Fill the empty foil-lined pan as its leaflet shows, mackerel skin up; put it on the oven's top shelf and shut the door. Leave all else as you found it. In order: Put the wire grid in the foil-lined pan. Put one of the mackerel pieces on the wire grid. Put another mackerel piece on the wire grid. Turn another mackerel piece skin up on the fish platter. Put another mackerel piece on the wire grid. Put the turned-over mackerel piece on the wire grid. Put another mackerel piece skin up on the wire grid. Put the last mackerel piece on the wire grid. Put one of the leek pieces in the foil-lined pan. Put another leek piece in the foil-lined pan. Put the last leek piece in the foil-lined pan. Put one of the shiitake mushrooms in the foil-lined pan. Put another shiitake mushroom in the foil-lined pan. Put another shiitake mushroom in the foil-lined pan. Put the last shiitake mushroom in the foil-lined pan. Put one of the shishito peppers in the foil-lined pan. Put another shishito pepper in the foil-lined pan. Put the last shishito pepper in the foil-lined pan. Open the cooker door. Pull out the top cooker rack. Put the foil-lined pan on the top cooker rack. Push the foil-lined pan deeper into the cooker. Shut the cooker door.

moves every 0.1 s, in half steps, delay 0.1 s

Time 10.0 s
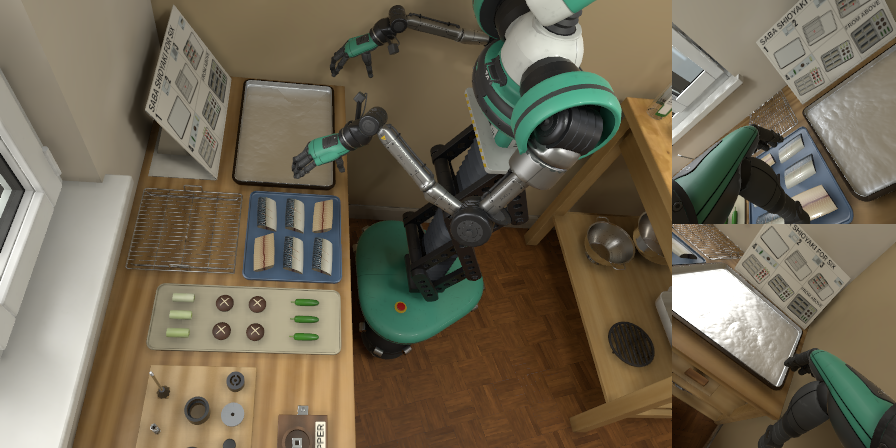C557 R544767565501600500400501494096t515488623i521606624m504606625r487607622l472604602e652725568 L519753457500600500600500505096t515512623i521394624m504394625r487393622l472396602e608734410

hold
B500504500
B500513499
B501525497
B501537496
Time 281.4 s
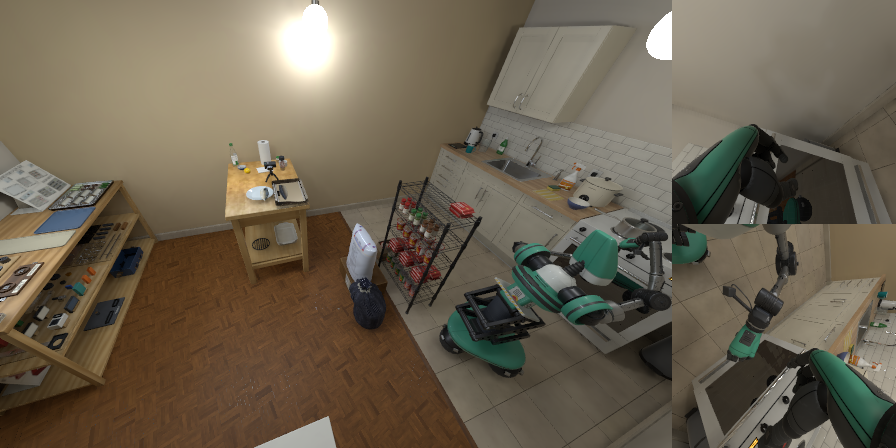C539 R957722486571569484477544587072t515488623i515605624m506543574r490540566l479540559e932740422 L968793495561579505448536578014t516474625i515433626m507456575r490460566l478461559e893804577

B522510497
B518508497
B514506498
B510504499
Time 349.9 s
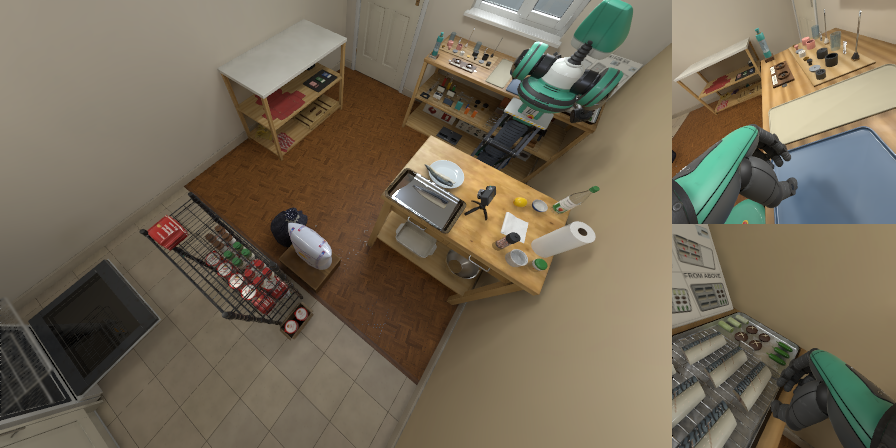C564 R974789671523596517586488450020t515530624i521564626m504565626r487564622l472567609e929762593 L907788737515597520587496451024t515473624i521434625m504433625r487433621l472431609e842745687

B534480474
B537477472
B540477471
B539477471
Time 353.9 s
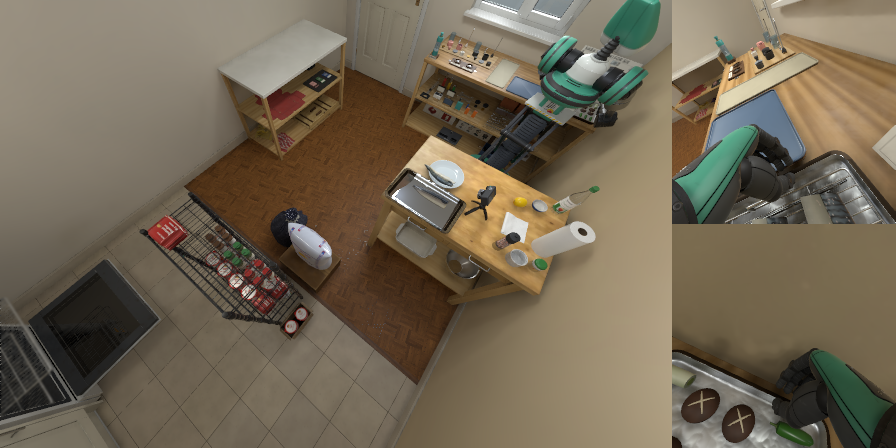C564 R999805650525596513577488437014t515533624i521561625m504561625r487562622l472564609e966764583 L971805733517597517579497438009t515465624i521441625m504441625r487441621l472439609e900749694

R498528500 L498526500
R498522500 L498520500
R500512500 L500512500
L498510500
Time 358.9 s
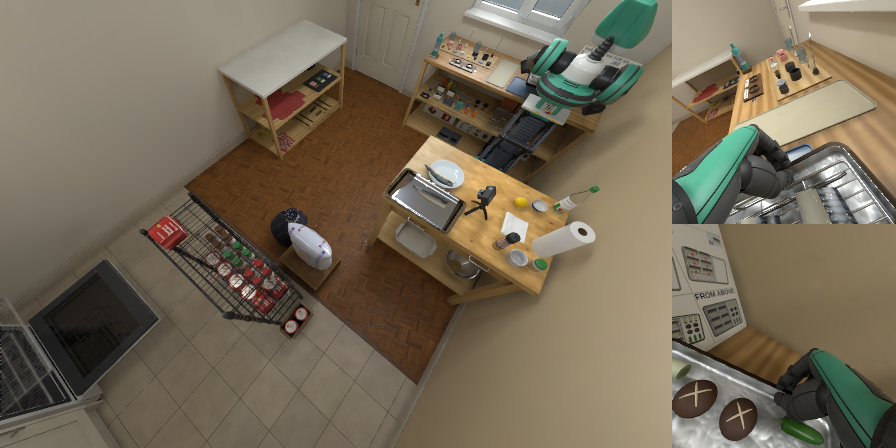C564 R999789692523596516585488448000t516542623i521553626m505554624r488554622l473555609e957761611 L922788765514597519586497449000t515459623i519448625m504447624r488447622l472448609e864746705

B479513575
B477514580
B476515583
B475515586
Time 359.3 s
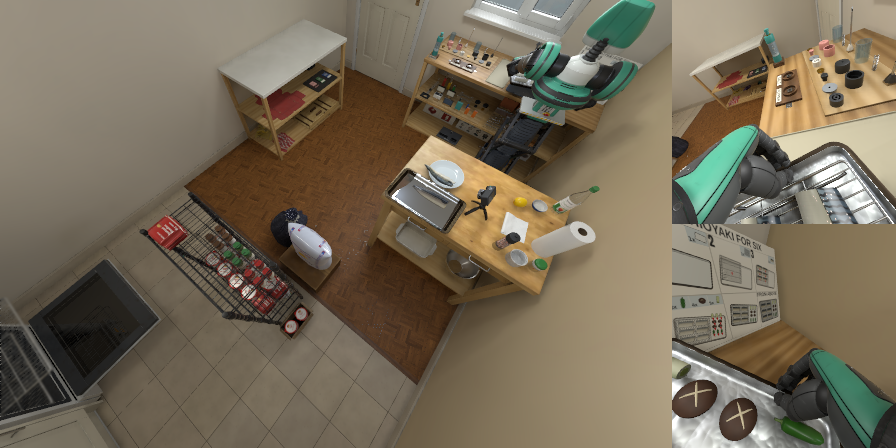C564 R969789712520596521594488468000t516542623i521553626m505554624r488554622l473555609e947761624 L878788768510597521595497468000t515459623i519448625m504447624r488447622l472448609e835746697

B475515588
B474515589
B475515589
B475515588
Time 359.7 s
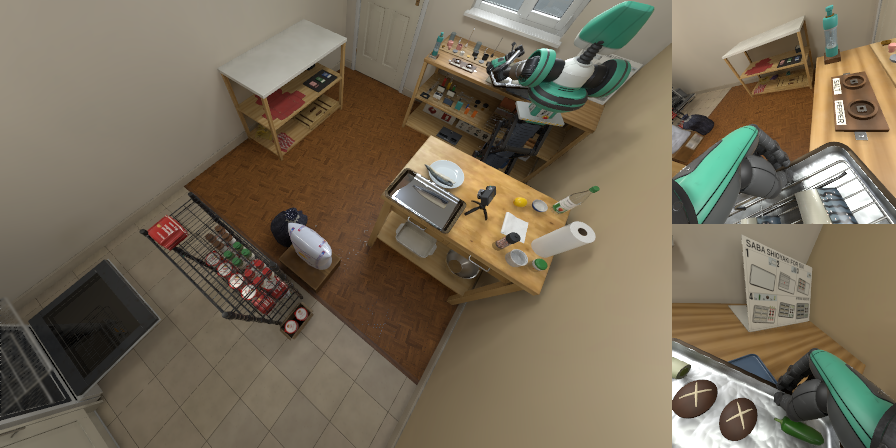C564 R930789727514596525599488492000t516542623i521553626m505554624r488554622l473555609e930761637 L829788759505597523600497493000t515459623i519448625m504447624r488447622l472448609e805746680

Lt506467482i501516492m501509495r501508495l500502500 B475515587
B475515585
B476514582
B478513578
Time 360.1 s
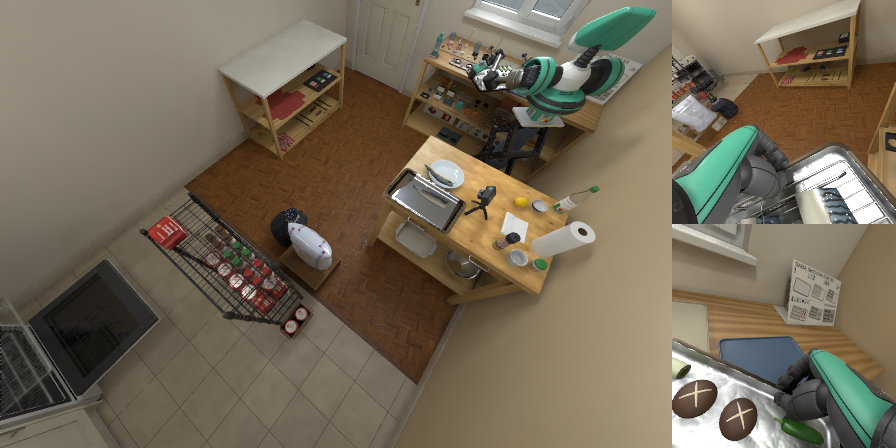C564 R890789732508596528598488516000t516542623i521553626m505554624r488554622l473555609e912761645 L784788738499597524598497517000t515459623i517448624m504447624r488447621l471448609e779746655

Lt505467482r500507496 B479512573
B481512568
B482511562
B485510555
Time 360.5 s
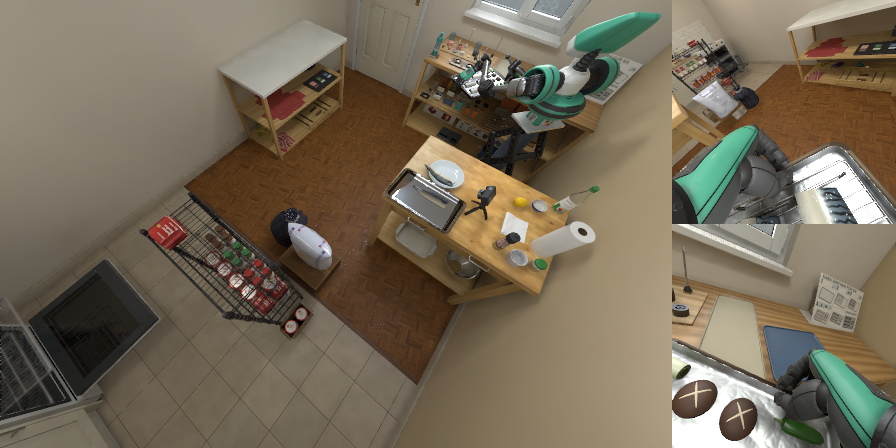C564 R860789730502596529593488534000t516542623i521553626m505554624r488554622l473555609e895761648 L755788716495597523594497535000t514459623i517448624m504447624r487447621l471448609e763746630

Rl500497499 B486509548
B489508541
B491506533
B493504525
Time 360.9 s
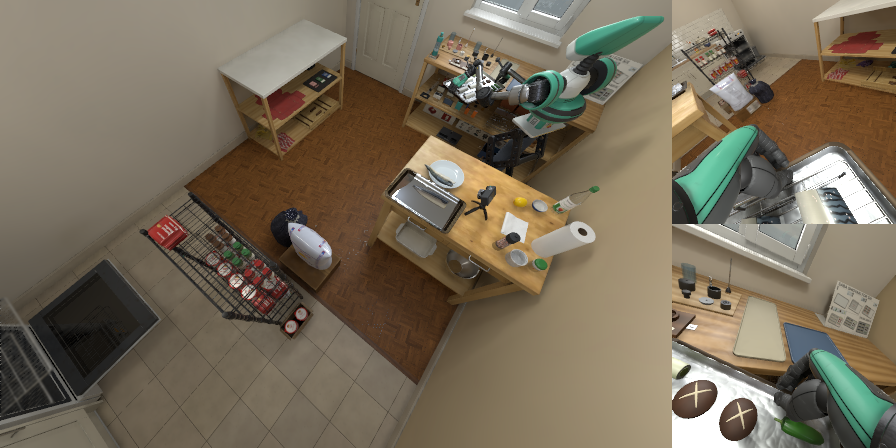C564 R837789724498596529588488547000t516542623i521553626m505554624r488554622l472555609e883761648 L734788695491597522588497548000t514459623i517448624m504447624r487447621l471448609e755746612

B495503517
hold
B500501502
B502500501
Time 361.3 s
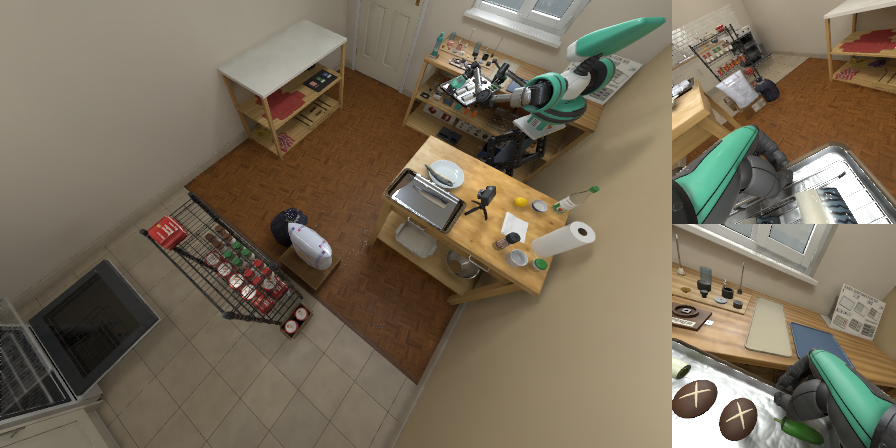C564 R829788721497596529585488551000t516542623i521553626m505554624r488554622l472555609e879761647 L728788687490597522585497552000t514459623i517448624m504447624r487447621l471448609e753746605

Li503517492r502506497l499502499 B504500503
B506500504
B508501505
B510501507
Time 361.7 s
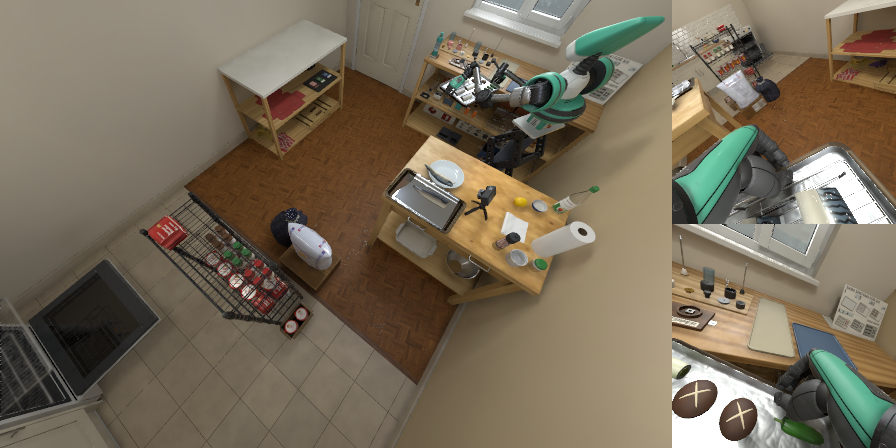C564 R827789722496596528585488552000t516542623i521553626m505554624r488554622l472555609e878761649 L726788688490597522585497553000t514459623i517448624m504447624r488447621l470448609e752746605

B511501509
B513501510
B515501511
B517502512
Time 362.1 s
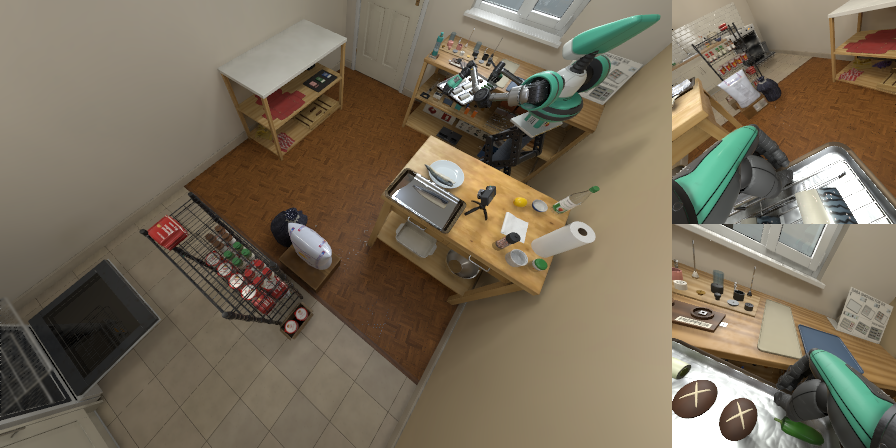C564 R821789726496596528583488554000t516542623i521553626m505554624r488554622l472555609e874761653 L721788689489597521583497555000t514459623i517448624m504447624r488447621l470448609e750746607

B518502514
B520502515
B522502517
B524502517
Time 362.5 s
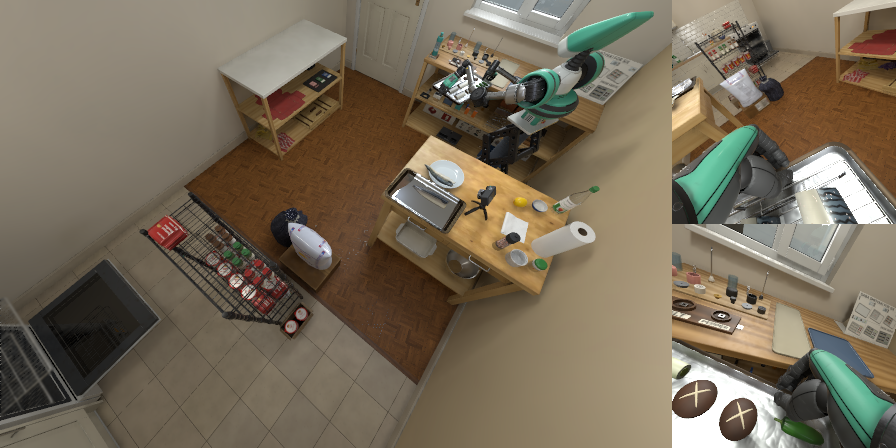C564 R811789732495596528581488557000t516542623i521553626m505554624r488554622l472555609e867761661 L713788691489597521581497558000t514459623i517448624m504447624r488447621l470448609e745746610

Lt504468483l501502500 B525502519
B526503520
B528503521
B530503522
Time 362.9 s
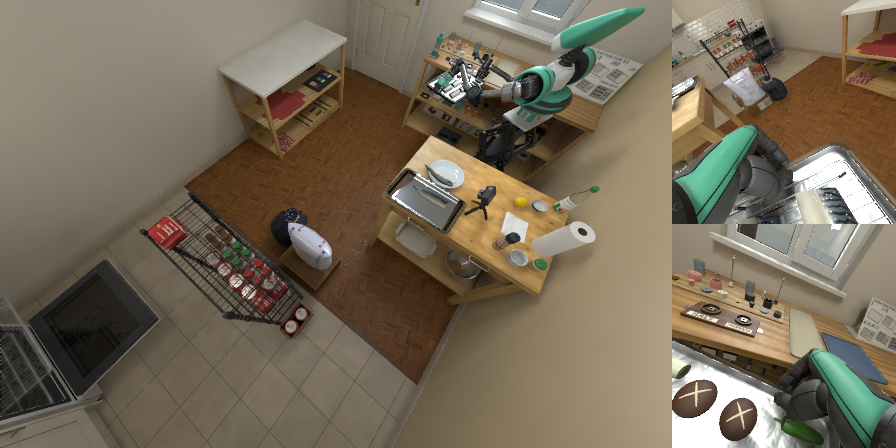C564 R797789739493596528578488562000t516542623i521553626m505554624r488554622l472555609e858761671 L701788692487597520578497563000t514459623i517448624m504447624r488447621l471448610e738746613

B531503524
B532504525
B534503525
B535504526
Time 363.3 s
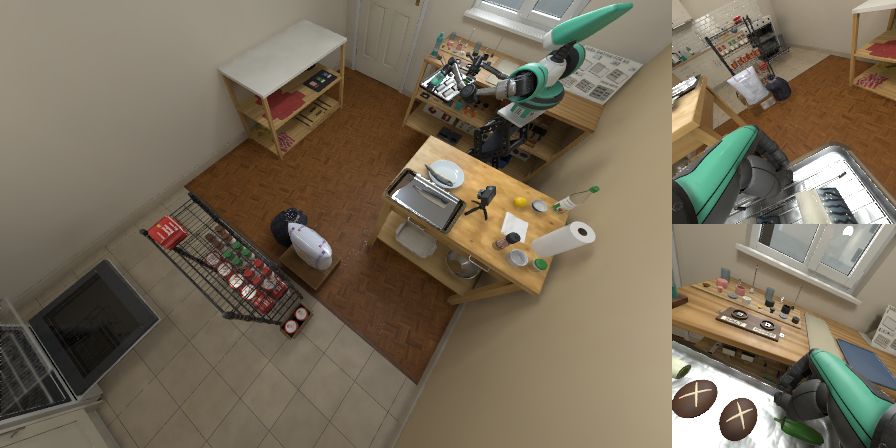C564 R780789746491596527573488567000t516542623i521553626m505554624r488554622l472555609e845761682 L687788694486597519573497568000t514459623i517448624m504447624r488447621l471448610e729746617

B536504527
Lr500505497 B537504528
B539504529
B539504530
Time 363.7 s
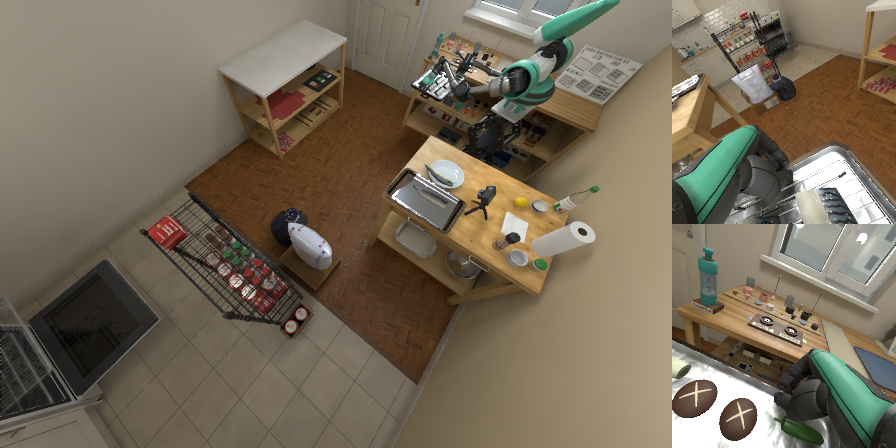C564 R759789754489596527568488572000t516542623i521553626m505554624r488554622l472555609e829761695 L671788694485597518568497573000t514459623i517448624m504447624r487447621l471448610e719746621

B540505531
Li502518492m501510495r501504498 B541505531
B543505532
B543504532
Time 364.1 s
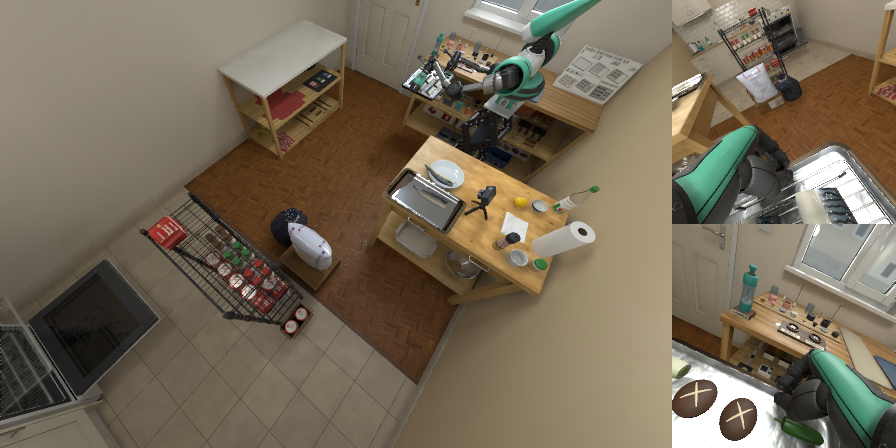C564 R735789760487596525561488578000t516542623i521553626m505554624r488554622l472555609e810761707 L652788693483597517561497579000t514459623i519448625m504447624r487447621l471448610e706746624

Li500515493l500502499 B544505533
B544505533
Li499513494 B545505534
Rt504532482m499491495r500495498l501497499 Li498511495r501503499l500503499 B545505534
